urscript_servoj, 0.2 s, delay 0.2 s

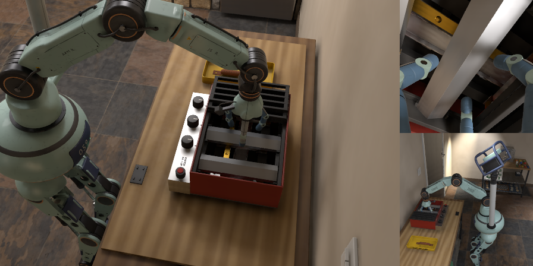R joints -8 45 71 -5 59 -81, 607 69 963, -1 -6 -100, -1 100 -6, 80, tips 0 -49 147, 41 25 147, -41 24 147. Torso joints 307. Base. Camera 634 -758 1954, -12 62 -77, 98 20 0
servoj([-0.1366, 0.7886, 1.2405, -0.0836, 1.0325, -1.4058])
rq_move(111)
set_thumb([0.000, -0.049, 0.147])
set_index([0.041, 0.025, 0.147])
set_middle([-0.041, 0.024, 0.147])
set_torso([0.307])
set_base([0.000, 0.000, 0.0000])

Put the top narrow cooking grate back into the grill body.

servoj([-0.1604, 0.7263, 1.1722, -0.0670, 1.1668, -1.3988])
rq_move(99)
set_thumb([0.000, -0.052, 0.147])
set_index([0.044, 0.026, 0.147])
set_middle([-0.044, 0.026, 0.147])
set_base([0.000, 0.000, 0.0001])
